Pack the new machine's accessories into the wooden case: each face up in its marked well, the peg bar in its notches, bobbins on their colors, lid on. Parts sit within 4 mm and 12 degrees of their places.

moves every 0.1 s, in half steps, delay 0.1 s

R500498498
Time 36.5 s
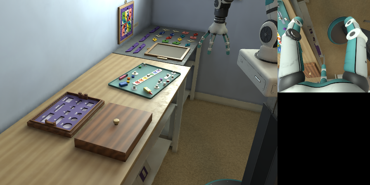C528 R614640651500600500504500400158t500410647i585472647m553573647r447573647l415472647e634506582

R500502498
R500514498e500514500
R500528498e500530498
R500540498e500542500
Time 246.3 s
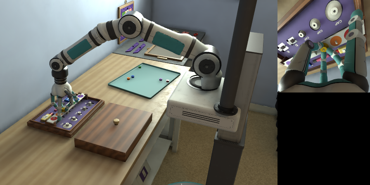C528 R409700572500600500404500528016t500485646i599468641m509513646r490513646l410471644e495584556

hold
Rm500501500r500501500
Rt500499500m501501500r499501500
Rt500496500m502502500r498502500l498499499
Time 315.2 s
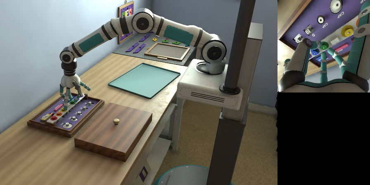C528 R417696590500600502407500538025t500479647i612464630m512516646r487517647l388464630e508586585

R581466440t500493500m504506500r496505500
R596474430
R605482423
R608488422498500500500
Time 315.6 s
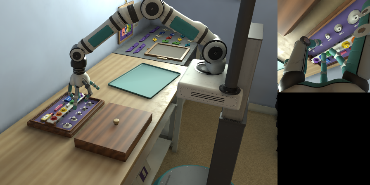C528 R433689578500600502407499538037t500473647i612463629m515521646r484521647l388464630e517567579

R608492422
R609498422
R608502422498498498500
R596506430
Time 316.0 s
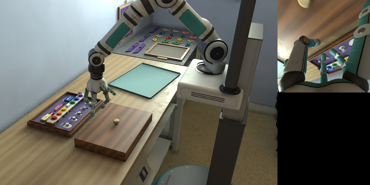C528 R457688560499600502408499538039t500472647i612463629m516522646r484522647l388464630e530554571

R581510440498500500500
R562512456
R544512470
R526514483498500498500
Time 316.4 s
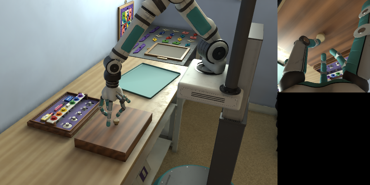C528 R475690546499600501407499537039t500472647i612463629m516522646r483522647l388464630e537548565

R513512492
hold
R504500501
hold
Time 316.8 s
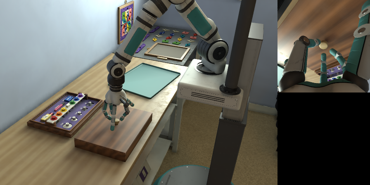C528 R478693544500600501407500537039t500472647i612463629m516522646r483522647l388464630e537549563

hold
R491488509
R479478521
R458476539
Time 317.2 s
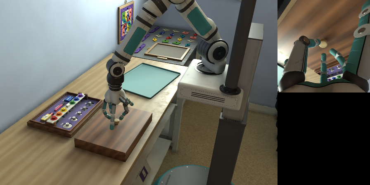C528 R477691545500600501407500537039t500472647i612463629m516522646r483522647l388464630e537549564

R444480553
R445486551
R456490540
R477494523
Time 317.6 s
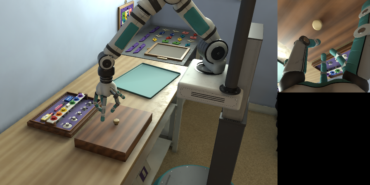C528 R465688555500600500407500538040t500472647i612463629m516522646r483522647l388464630e534550569

hold
R502498500500500502500
hold
hold
